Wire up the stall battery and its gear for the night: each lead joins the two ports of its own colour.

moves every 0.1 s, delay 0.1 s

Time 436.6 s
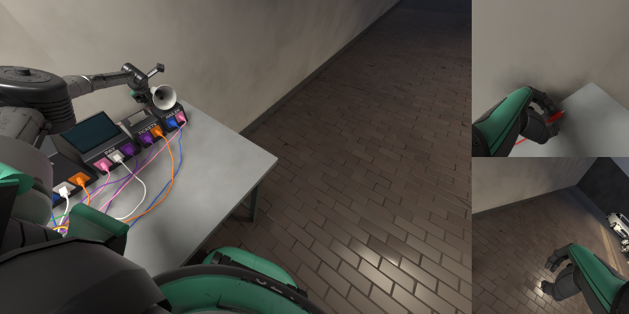C553 R619511274500600500560500580024t515527624i524566625m506566625r490540566l479539559e622525201 L394610415503599510571505429024t515472624i523433625m506433625r490460566l478461559e408537311 E521546

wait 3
Lt500496500i500504500m500505500
hold
Lt500496500i500504500m500505500
Lt501495500i500504500m500505500
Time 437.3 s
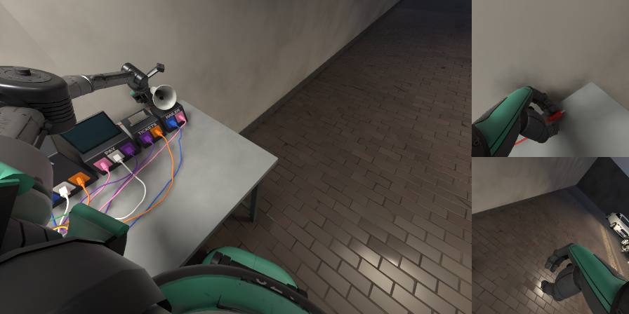C553 R619511274500600500560500580024t515527624i524566625m506566625r490540566l479539559e622525201 L394610415503599510571505429018t514471624i523437625m506438625r490460566l478461559e408537312 E521546

Li500504500m500505500
Lt501494500i500504500m500505500
Lt500494500i500505500m500505500
Lt500493499i500505500m500505500
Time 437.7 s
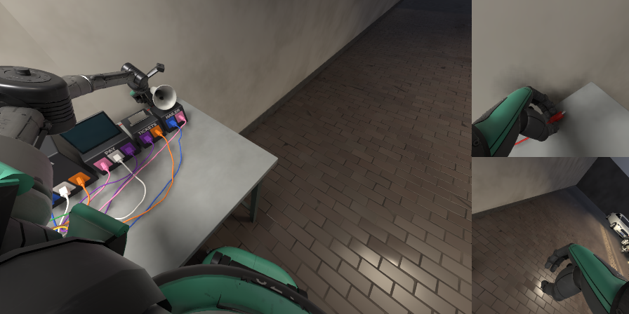C553 R619511274500600500560500580024t515527624i524566625m506566625r490540566l479539559e622525201 L394610415503599510571505429012t515469625i523441625m506443626r490460566l478461559e408537312 E521546

Lt500497499i500505500m500500499
Lt501492497i500501499m500503498
Lt501484495i499504498m500506497r500500498l501500498
Lt502478493i498506497m500509496r500500497
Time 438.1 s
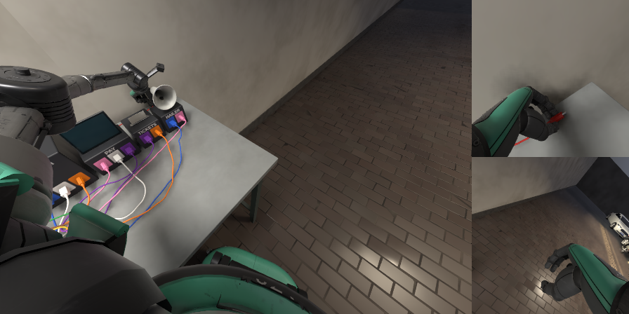C553 R619511274500600500560500580024t515527624i524566625m506566625r490540566l479539559e622525201 L394610415503599510571505429009t515468625i524443625m506444625r490459565l479461559e408537311 E521546

Lt502477493i498508497m499510496l501500497
Lt502479493r500500497
Lr500500497l500500498
Li499509497l500500498
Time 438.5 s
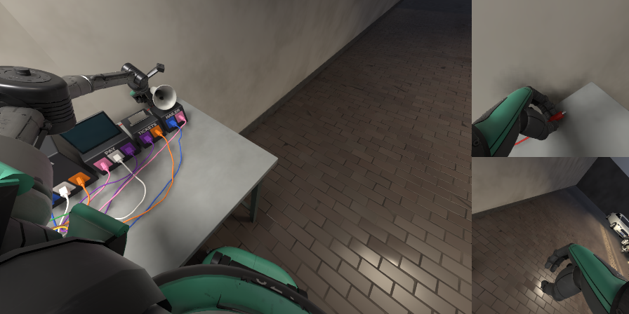C553 R619511274500600500560500580024t515527624i524566625m506566625r490540566l479539559e622525201 L394610415503599510571505429007t515466625i523443625m505445625r490460561l479461556e408537311 E521546

Lr500500497l500500498
L499499500
L499489500r500499497l500499498e496490498
L500472500500499500500t501483495i498508497m500507496l500499498
L501455498t501486496i498507497m500506497
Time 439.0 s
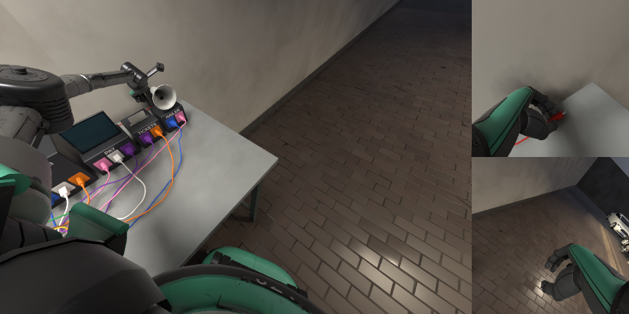C553 R619510274500600500560500580024t515527624i524566625m506566625r490540566l479539559e622525201 L394607415502599510571505429006t515466624i524443625m505445626r491459558l479460553e407533310 E521546

L501444496501499500500r499499498l500499498
L500438495502499502500t501485495m500507496
L500435495503499503500t501483494i498508497m500508496r499499499l500499499e486478487
L500434494504499505500t502481494i498509497m500509496r500498499e487480487
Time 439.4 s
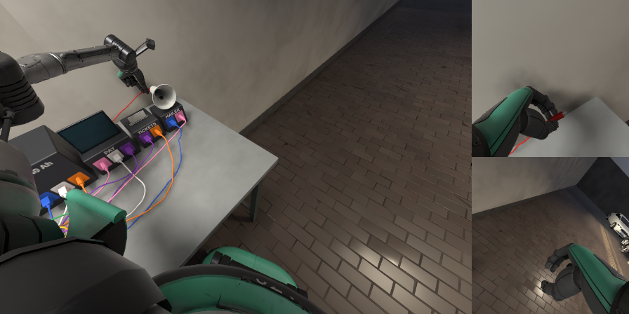C553 R619510274500600500560500580024t515527624i524566625m506566625r490540566l479539559e622525201 L394584414501599512572508431007t515466625i524443625m506445625r490458556l478459551e400525305 E521546

L500434492505499506500t502480493e488483486
L499435491506499507500m500509495e489487487
L498435491507499508500t502481493m499510495e491487488
L498436490508499509500e491490487
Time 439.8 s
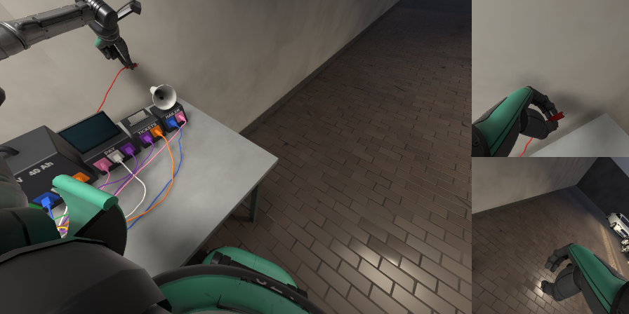C553 R619511274500600500560500580024t515527624i524566625m506566625r490540566l479539559e622525201 L394556411491597521571520433006t515465625i524443625m507444626r490457556l478458551e395519300 E521546

L497435489509500510500e491491487
L495436489510500511500e492493488
L495436489511500512500e494493491
L495436488511500513500e495494492
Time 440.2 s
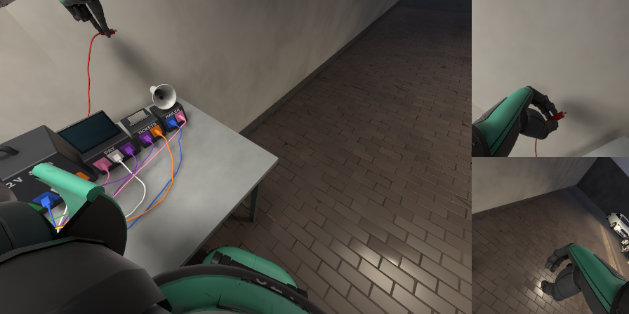C553 R619510274500600500560500580024t515527624i524566625m506566625r490540566l479539559e622525201 L391529407477591534567540438006t515465625i524443625m505445625r490457556l478458551e392515295 E521546

L495436487511500513500e496493493
L494437488511500512500e497493493
L494437488512499512500e499493496
L494437488512500513500
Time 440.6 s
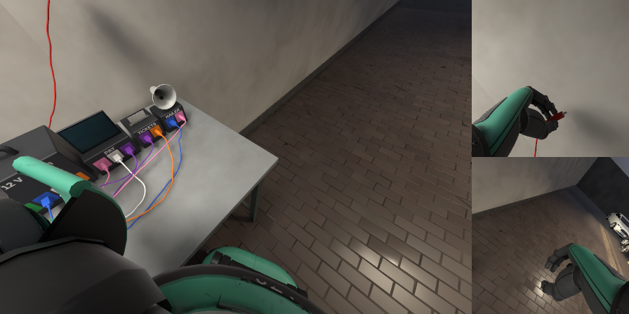C553 R619510274500600500560500580024t515527624i524566625m506566625r490540566l479539559e622525201 L388502402462579548558561446006t515465625i524443625m505445625r490457556l478458551e390512292 E521546

L494436488512500513500
L493437488511500513500
L494437488512499513500i498510496
L497437489512500513500
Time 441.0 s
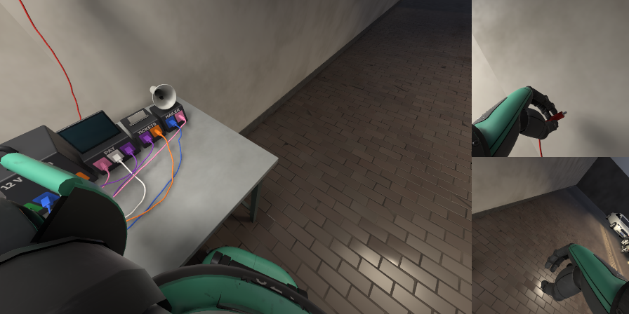C553 R619510274500600500560500580024t515527624i524566625m506566625r490540566l479539559e622525201 L385474398449562560546578457006t515465625i524443625m505445625r490457556l478458551e391509291 E521546

L500437490513500514500
L503437490514500514500
L505437490514500515500
L508437491514500516500e511490507
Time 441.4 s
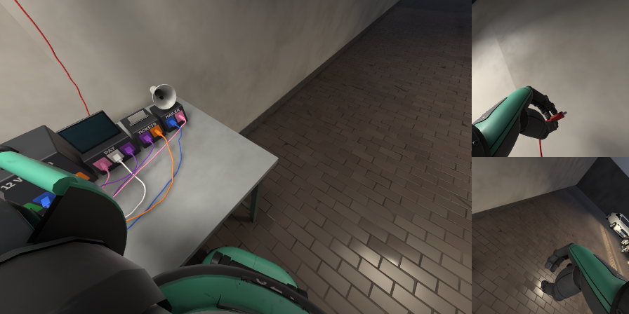C553 R619510274500600500560500580024t515527624i524566625m506566625r490540566l479539559e622525201 L385447394439539569529592474006t515465625i524443625m505445625r490457556l478458551e394504292 E521546

L509437491515500516500e513488507
L509439492515500516500e514485505
L510438491515500515500e517481505
L513438490514500515500e519479504
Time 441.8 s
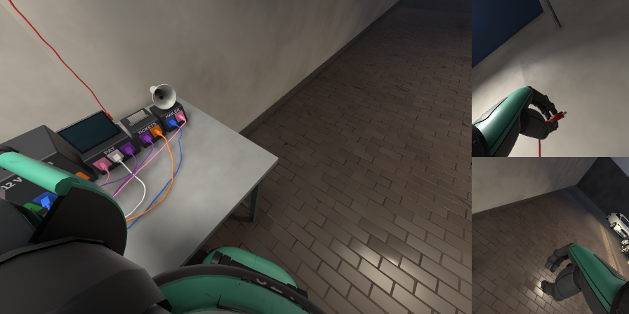C553 R619510274500600500560500580024t515527624i524566625m506566625r490540566l479539559e622525201 L389420390433510574508599493006t515465625i524443625m505445625r490457556l478458551e400498295 E521546

L519441486512500513500e522477502
L527445482510500510500e524477500
L536453476507500507500e522481501
L544463470504500504500e517486500
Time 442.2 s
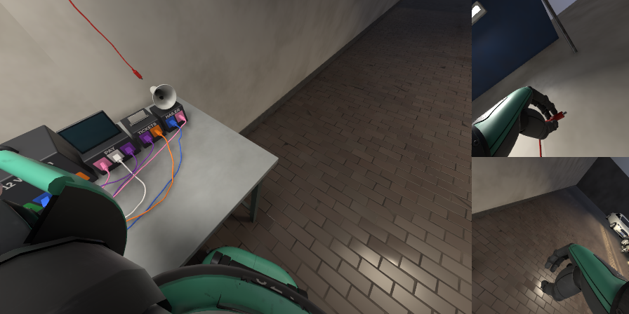C553 R619510274500600500560500580024t515527624i524566625m506566625r490540566l479539559e622525201 L398396384433488574492599509006t515465625i524443625m505445625r490457556l478458551e410488295 E521546

L549476465500500501500e512491500
L550486460498500498500e510492499
L550494457495500495500e511493500
L547500454493500492500t501481494i498510496e514491500
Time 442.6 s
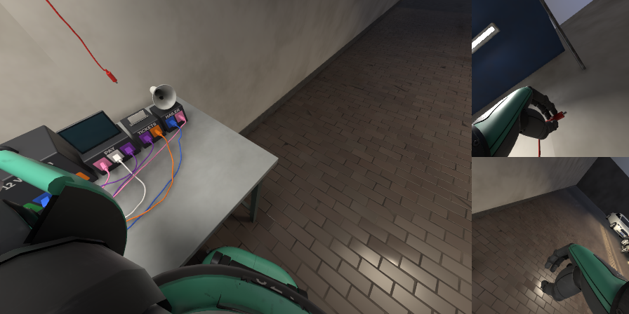C553 R619510274500600500560500580024t515527624i524566625m506566625r490540566l479539559e622525201 L418387368433488574491599508006t515465625i524443625m505445625r490457556l478458551e414485295 E521546

L544504452491500490500
L539507452490500490500e520486498
L532507459491500491500e521487497
L524507470493500493500
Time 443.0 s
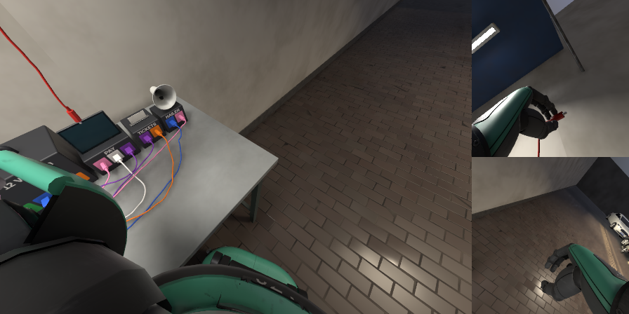C553 R619511274500600500560500580024t515527624i524566625m506566625r490540566l479539559e622525201 L435390349434506574504600496006t514466625i524444625m505445625r490457556l478458551e422480295 E521546

L514504482496500495500
L506502492
L500500498499499499500t501484494i498509496m501507496
Lt500486495i498507497m501506497
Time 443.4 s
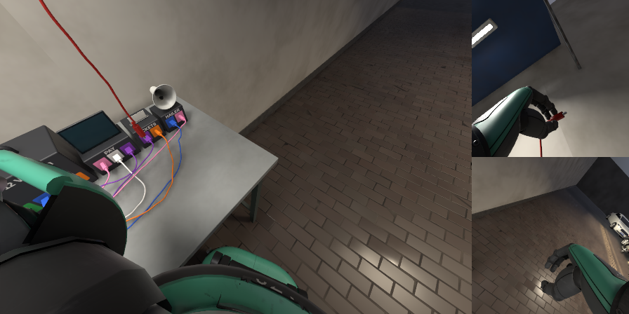C553 R619510274500600500560500580024t515527624i524566625m506566625r490540566l479539559e622525201 L441391342434513574510599491006t514466625i524444625m505445625r490457556l478458551e425478293 E521546

hold
hold
Li499506498
hold
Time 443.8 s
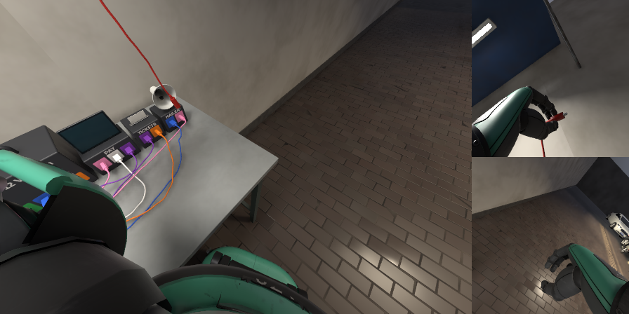C553 R619510274500600500560500580024t515527624i524566625m506566625r490540566l479539559e622525201 L440391342434514573510599491007t514466625i523444625m507445625r490457556l478458551e425478293 E521546

hold
hold
hold
hold
